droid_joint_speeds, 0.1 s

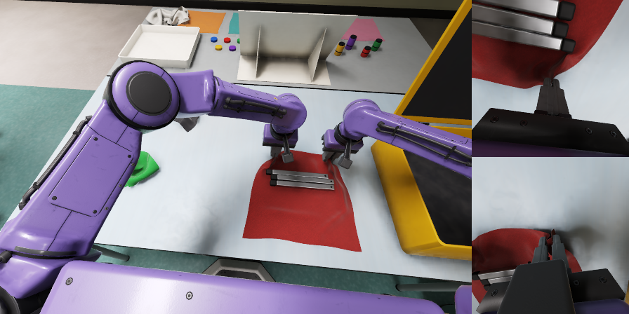R joints 94 57 72 103 -72 -84 72, 519 -261 35, 11 0 -99, 0 -100 0, 11. L joints 109 -11 49 69 -41 -66 84, 522 -84 35, 11 0 -99, 1 100 0, 2. Torso joints 651. Base. Head 6 57. Camera 119 7 614, 54 5 -84, 10 -100 0

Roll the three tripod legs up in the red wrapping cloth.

[0.09, 0.29, -0.02, 0.47, -0.40, 0.13, 0.21, 0.94, 0.41, -0.04, -0.11, 0.54, -0.33, 0.41, 0.38, 0.98, 0.000, 0.000, 0.000, 0.00, 0.00, 0.00]
